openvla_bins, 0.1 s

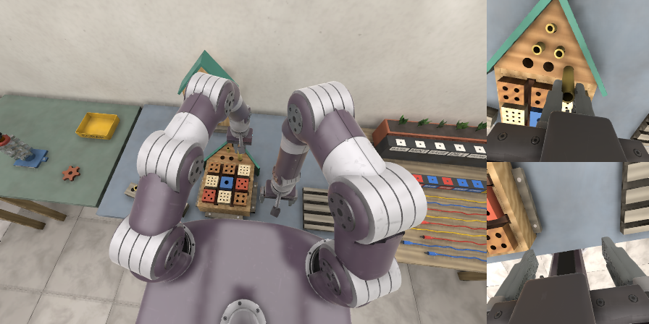R 120 141 819, 0 49 87, 99 10 -5, 94. L -15 -53 931, -1 49 87, 99 10 -4, 18. Base. Camera 1761, 0 -49 -87

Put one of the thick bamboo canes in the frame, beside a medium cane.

128 128 128 128 128 128 254 128 129 130 128 128 128 0 128 128 128
